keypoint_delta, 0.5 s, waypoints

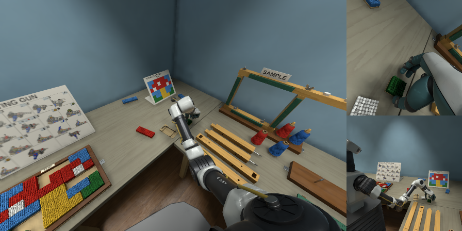R 138 561 559, 0 100 -1, 63 1 78, 49, tips 15 15 124, 24 79 125, 6 79 125, -10 41 66, -21 39 60. Base. Head -26 38. Camera 600, 3 69 72, 100 -5 0

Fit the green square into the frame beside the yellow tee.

R500515499507501511492501490t500507500i500493500m500493500l500500500 B500500500
